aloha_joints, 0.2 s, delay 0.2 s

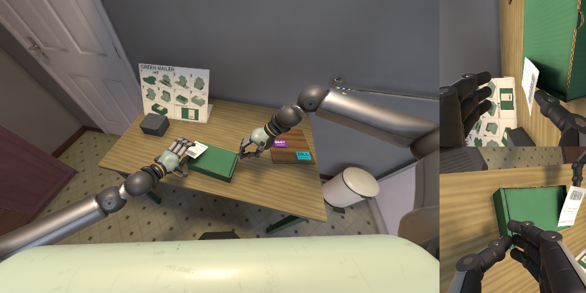R joints 77 53 -82 111 -64 12 82, 474 -116 938, -5 54 -84, 42 78 47, 0, tips 0 -9 145, 23 2 146, 0 5 147, -23 2 146. L joints 2 61 -44 134 7 -29 46, 496 127 938, 78 -50 -37, -32 20 -93, 60, tips 0 40 145, 23 -38 147, 0 -38 147, -23 -38 147. Torso joints 741. Base. Camera 128 -2 1459, 59 -2 -80, -3 -100 0
[0.039, 1.073, -0.763, 2.338, 0.122, -0.512, 0.803, 0.48, 0.000, 0.040, 0.145, 0.023, -0.038, 0.147, 0.000, -0.038, 0.147, -0.023, -0.038, 0.147, 1.344, 0.930, -1.437, 1.946, -1.124, 0.207, 1.435, 0.00, 0.000, -0.009, 0.145, 0.023, 0.002, 0.146, 0.000, 0.005, 0.147, -0.023, 0.002, 0.146, 0.741, 0.000, 0.000, 0.000]

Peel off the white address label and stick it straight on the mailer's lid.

[-0.035, 0.848, -0.836, 2.382, 0.331, -0.680, 0.480, 0.48, 0.000, 0.040, 0.145, 0.023, -0.038, 0.147, 0.000, -0.038, 0.147, -0.023, -0.038, 0.147, 1.344, 0.930, -1.437, 1.946, -1.124, 0.207, 1.434, 0.00, 0.000, -0.006, 0.143, 0.023, 0.001, 0.146, 0.000, 0.002, 0.146, -0.023, 0.001, 0.146, 0.741, 0.000, 0.000, 0.000]
